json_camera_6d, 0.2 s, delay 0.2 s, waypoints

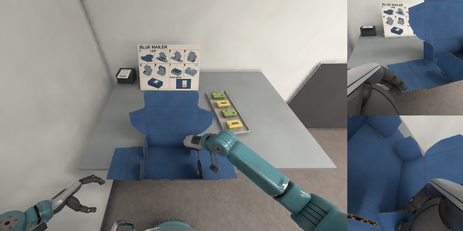R 87 151 659, 12 43 90, -90 -32 28, 0, tips 14 39 123, 20 51 125, 3 51 126. L -292 304 535, 67 48 57, 1 76 -65, 76, tips 15 -1 124, 21 -92 126, 4 -93 125. Base. Head 0 48. Camera 644, 0 -67 -75
{"right": {"position": [0.087, 0.151, 0.659], "rotation": [-0.409, 0.843, -0.350, -0.905, -0.324, 0.277], "gripper": 0.000, "thumb": [0.014, 0.039, 0.123], "index": [0.020, 0.051, 0.125], "middle": [0.003, 0.051, 0.126]}, "left": {"position": [-0.292, 0.304, 0.535], "rotation": [0.744, -0.437, -0.505, 0.009, 0.763, -0.646], "gripper": 0.076, "thumb": [0.015, -0.001, 0.124], "index": [0.021, -0.092, 0.126], "middle": [0.004, -0.093, 0.125]}, "base": [0.000, 0.000, 0.000], "head": [0.002, 0.841]}

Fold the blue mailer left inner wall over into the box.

{"right": {"position": [0.088, 0.152, 0.659], "rotation": [-0.401, 0.849, -0.344, -0.908, -0.318, 0.272], "gripper": 0.000, "thumb": [0.015, 0.065, 0.111], "index": [0.019, 0.031, 0.116], "middle": [0.005, 0.041, 0.120]}, "left": {"position": [-0.296, 0.338, 0.582], "rotation": [0.745, -0.436, -0.504, 0.009, 0.763, -0.647], "gripper": 0.096, "thumb": [0.015, 0.012, 0.123], "index": [0.021, -0.104, 0.125], "middle": [0.004, -0.106, 0.125]}, "base": [0.000, 0.000, 0.000], "head": [0.002, 0.841]}
